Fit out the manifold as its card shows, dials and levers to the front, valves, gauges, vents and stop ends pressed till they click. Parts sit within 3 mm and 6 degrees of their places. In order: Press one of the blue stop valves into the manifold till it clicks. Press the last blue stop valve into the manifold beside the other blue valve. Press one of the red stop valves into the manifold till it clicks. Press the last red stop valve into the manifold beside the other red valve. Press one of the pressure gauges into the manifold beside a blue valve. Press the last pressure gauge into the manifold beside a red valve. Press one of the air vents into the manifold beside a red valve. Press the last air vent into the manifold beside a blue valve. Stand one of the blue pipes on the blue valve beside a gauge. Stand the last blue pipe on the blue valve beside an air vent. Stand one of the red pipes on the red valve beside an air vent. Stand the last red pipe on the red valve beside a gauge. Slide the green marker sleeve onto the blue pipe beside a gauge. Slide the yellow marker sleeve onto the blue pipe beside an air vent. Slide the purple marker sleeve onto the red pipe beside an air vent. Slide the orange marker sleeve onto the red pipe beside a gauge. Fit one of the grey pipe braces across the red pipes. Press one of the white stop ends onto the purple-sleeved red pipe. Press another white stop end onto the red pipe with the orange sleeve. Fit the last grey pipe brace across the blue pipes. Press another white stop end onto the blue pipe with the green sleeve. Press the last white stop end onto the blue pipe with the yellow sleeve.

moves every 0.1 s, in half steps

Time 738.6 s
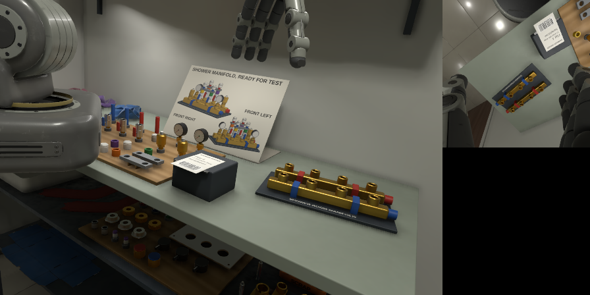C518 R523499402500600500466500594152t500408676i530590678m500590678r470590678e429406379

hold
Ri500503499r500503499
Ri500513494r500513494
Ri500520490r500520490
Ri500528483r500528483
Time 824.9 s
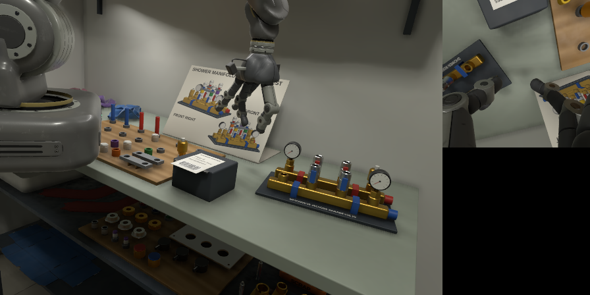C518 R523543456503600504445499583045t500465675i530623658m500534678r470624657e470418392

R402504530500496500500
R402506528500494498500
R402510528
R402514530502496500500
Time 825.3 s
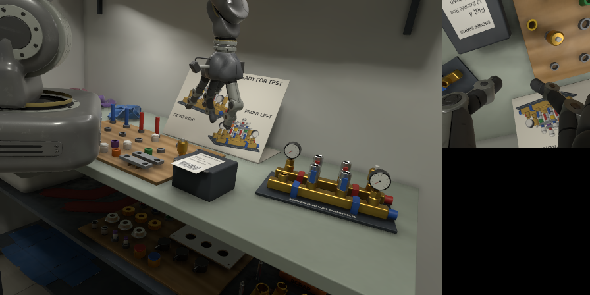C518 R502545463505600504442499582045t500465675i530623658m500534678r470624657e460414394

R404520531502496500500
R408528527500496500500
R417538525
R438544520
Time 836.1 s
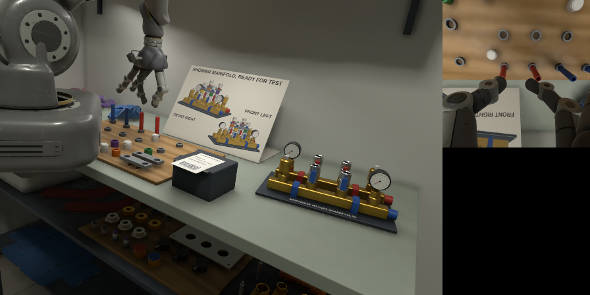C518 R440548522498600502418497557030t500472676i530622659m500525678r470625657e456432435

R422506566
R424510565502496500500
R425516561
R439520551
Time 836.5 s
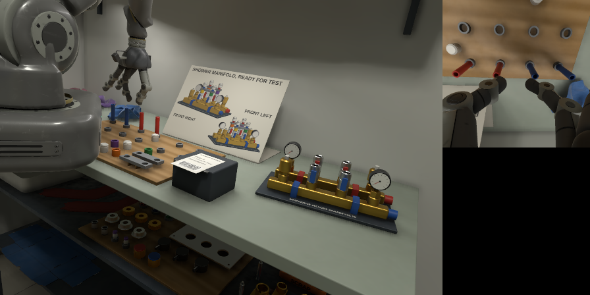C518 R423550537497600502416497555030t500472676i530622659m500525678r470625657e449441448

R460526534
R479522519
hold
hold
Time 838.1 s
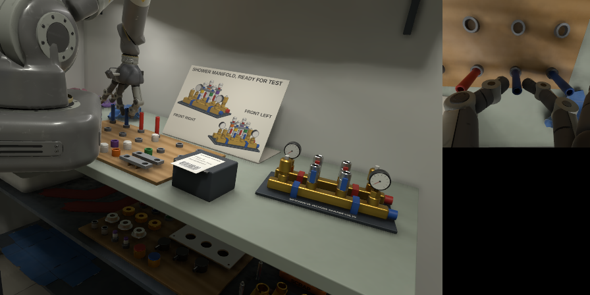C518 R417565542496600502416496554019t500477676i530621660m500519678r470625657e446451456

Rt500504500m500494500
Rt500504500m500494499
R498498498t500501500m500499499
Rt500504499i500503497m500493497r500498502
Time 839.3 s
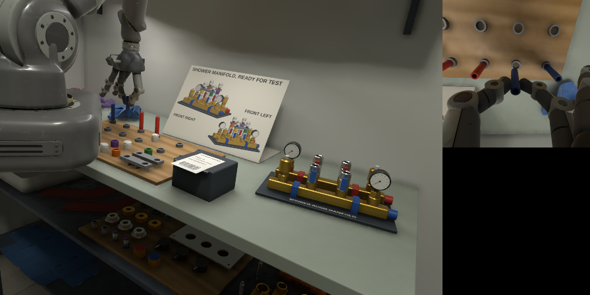C518 R419551541496600503416495554009t500481675i530607671m500513678r470608670e446444451

R549416463i500501499r500492505
R567432450r500492504
R575450441
R581468438i500497502
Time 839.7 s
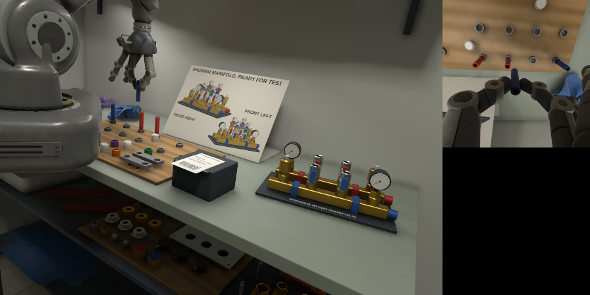C518 R432536530496600503416495554009t500481675i530607670m500513678r470598675e453432437

R585480437i500496502r500496502
R588490433
R588496433
R588500433i500496502
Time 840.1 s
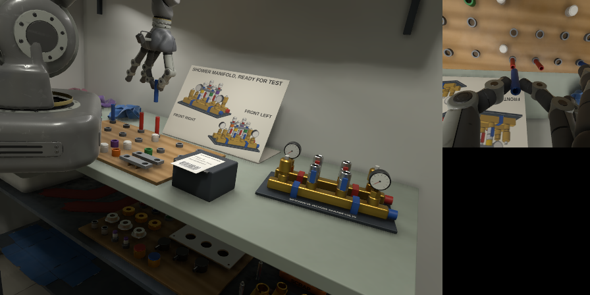C518 R451533516496600503416495554009t500481675i530603673m500513678r470595676e458425423

R588500433
R588500435i500496502
R586500435
R586500435i500497501
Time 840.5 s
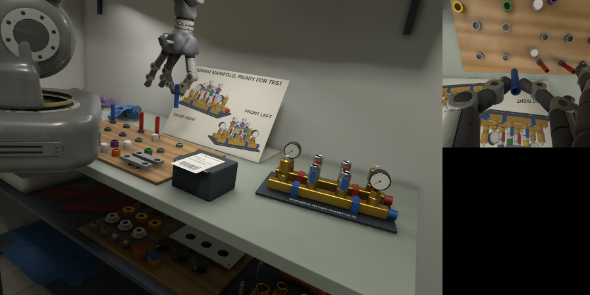C518 R470533501496600503416495554009t500481675i530599675m500513678r470595677e461420412

R588500433500500500500
R588500433i500497501
R586500433
R586500435
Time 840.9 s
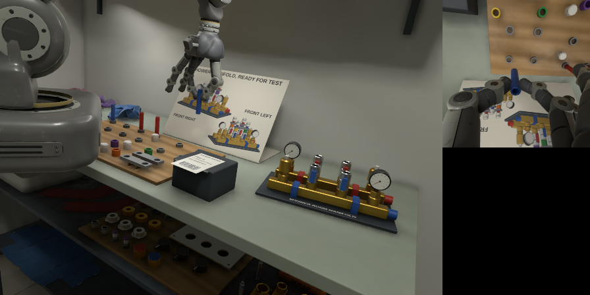C518 R487533488496600503416495554009t500481675i530596676m500513678r470595677e464418402

R588500435
R588500435
R588500435
R586502435
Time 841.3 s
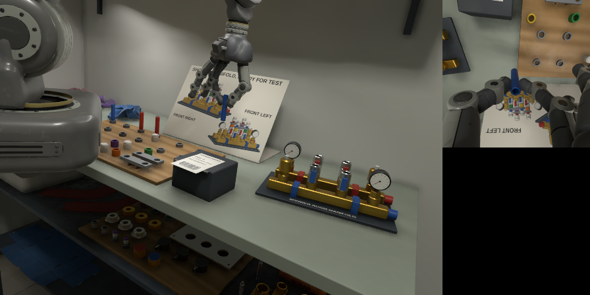C518 R507533474496600503416495554009t500481675i530596676m500513678r470595677e467417395

R586502433500502500500
R588500433
R588498435
R588500435
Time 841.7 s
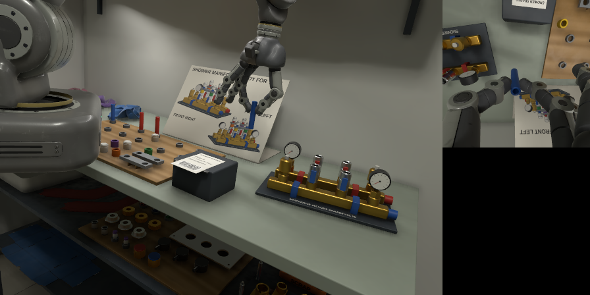C518 R529533457495600504416494554009t500481675i530596676m500513678r470594677e473419390

R586502435
R586500433500500500500
R588500433
R588502435
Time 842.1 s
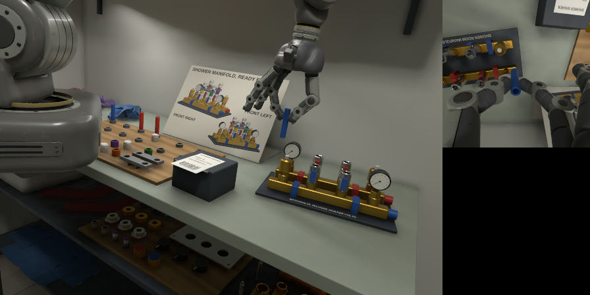C518 R548533443495600504416494554009t500481675i530596676m500513678r470594677e480424385

R586502435
R586504435
R586508435
R583514437
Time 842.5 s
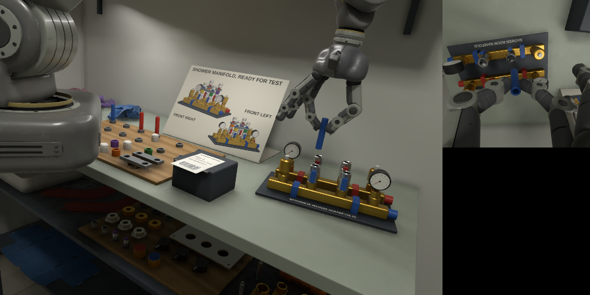C518 R567534428495600504416493554009t500481675i530596676m500513678r470594677e490431380

R577520442
R555528458
R530530479
R511518492
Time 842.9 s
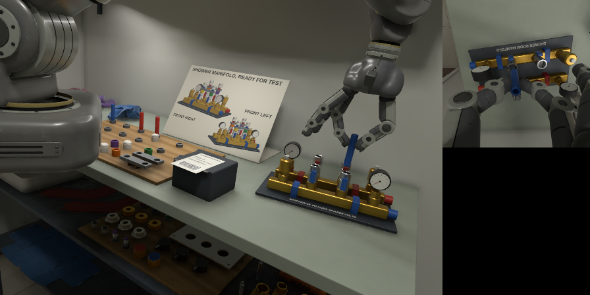C518 R579539419494600504416493554009t500481675i530596676m500513678r470594677e498438378

hold
R500500500
hold
hold
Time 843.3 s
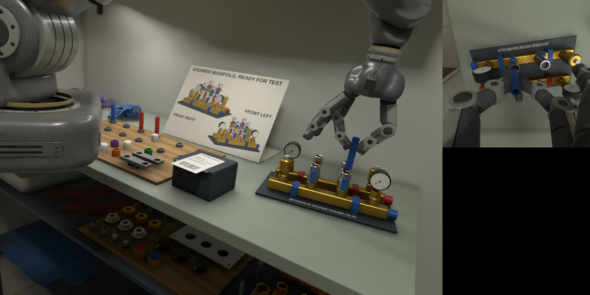C518 R580541418495600503416494554009t500481675i530596676m500513678r470594677e498439378

R500504500
R500508500
R500512502
R500510502
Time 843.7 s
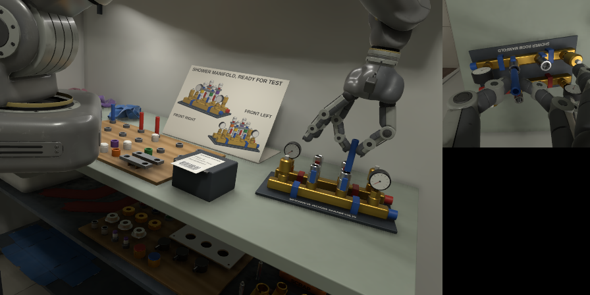C518 R580542419495600503416494554009t500481675i530596676m500513678r470594677e499439378

R498510500
R498510498
R500510500
R500510500
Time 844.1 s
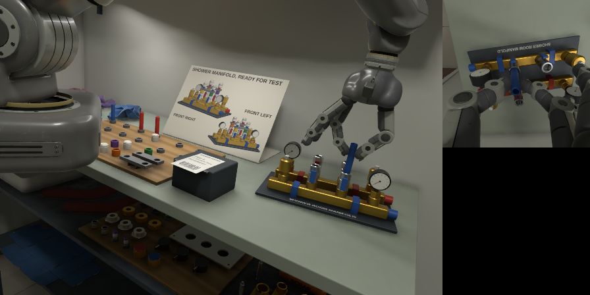C518 R580544418495600503416494554009t500481675i530596676m500513678r470594677e499440378

R500510500
R500510500
R500510500
R500508500
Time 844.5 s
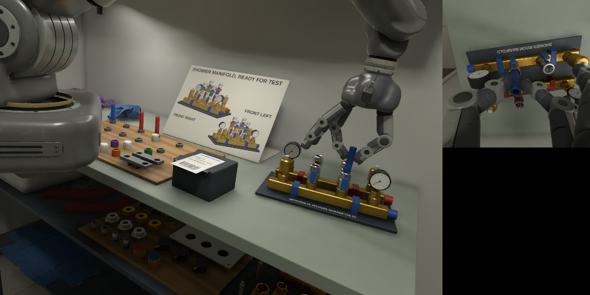C518 R580546419495600503416494554009t500481675i530596676m500513678r470594677e500441378

R500504500t500512495i500499500m500483493
hold
hold
Rt500506498m500491497
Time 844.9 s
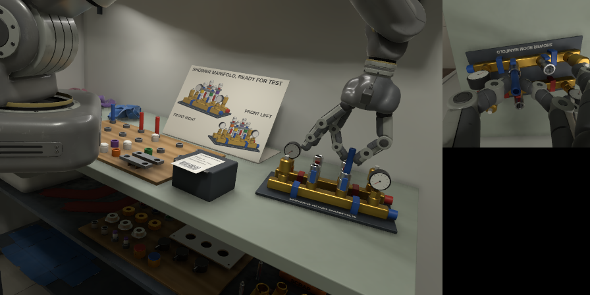C518 R580547419495600503416494554009t500482675i530595676m500514678r470594677e500441378

Rt500499500i500501500m500499500
Rt500498500m500501500
Rt500497500m500502499
Rt500497500m500503499
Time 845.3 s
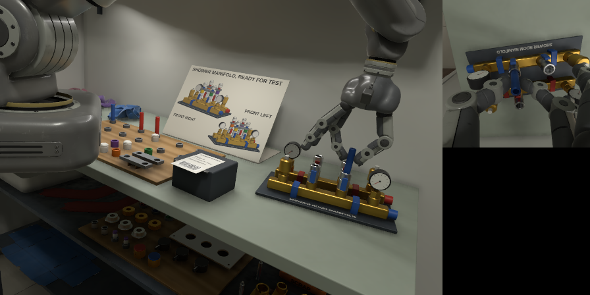C518 R580547419495600503416494554013t500479675i530596676m500515678r470594677e500441378

hold
Rt500499500i500501499m500502500r500502499
Rt500501500i500515492m500503500r500516491
R500488500t500498500i500520489m500505500r500519489
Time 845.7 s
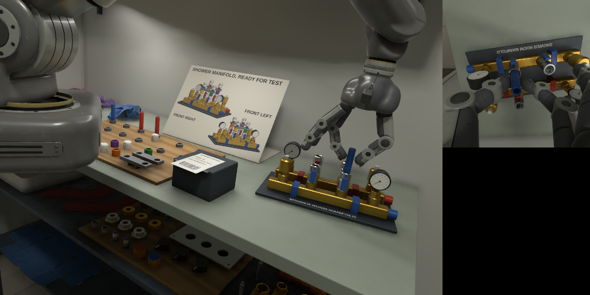C518 R580547419495600503416494554017t500477675i530599674m500518677r470598675e500441378

R500466500i500519488m500505501r500519488
R487448508t500495501i500514490m500506501r500515489
R466442525i500510492r500512491
R442452543i500507494m500503500
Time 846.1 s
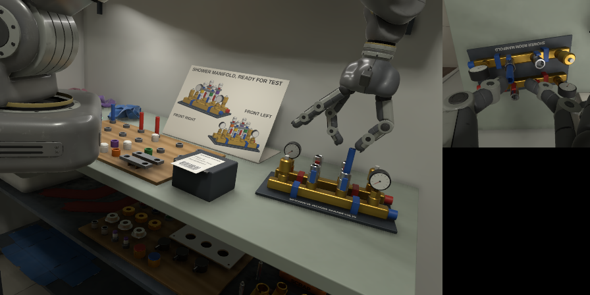C518 R576537421495600504416494554027t500474676i530621660m500524678r470620661e495436378

R426474557t500498500i500503497r500504496
R417492563i500502498r500501499
R414500565i500504496r500501499
R412502565500500502500
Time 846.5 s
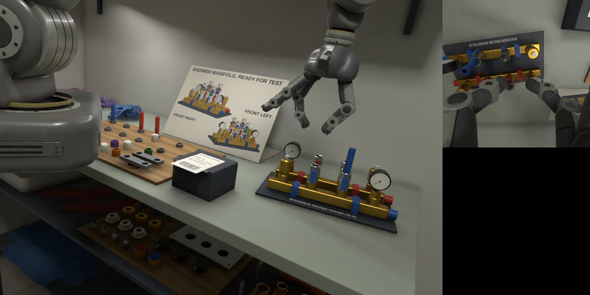C518 R559534434496600503416495555030t500472676i530621660m500526678r470624657e485427382

R415504563
R415506563i500503497
R415506563
R415508563
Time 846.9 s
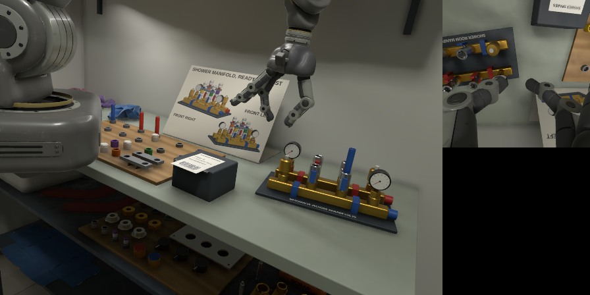C518 R540536449495600503416494555030t500472676i530621660m500526678r470624657e477422387

R415508563i500503497
R415508563
R415506563
R415506563500500500500i500503497
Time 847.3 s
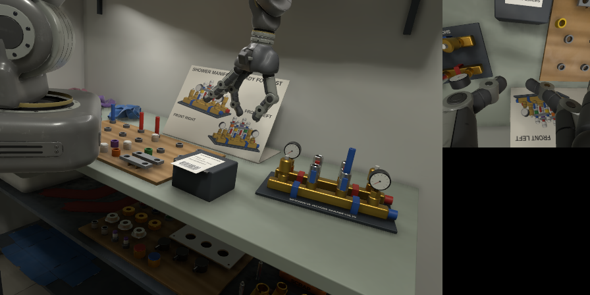C518 R521537463495600503416494555030t500472676i530620661m500526678r470624657e472419393

R413508563
R412508565i500503497
R417508563i500503497
R415508563i500506494
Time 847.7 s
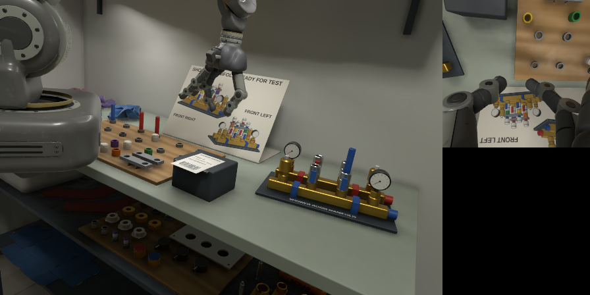C518 R501539477496600503416495555030t500472676i530618663m500526678r470624657e467419399

R415508563
R415506563
R415506563
R415508563
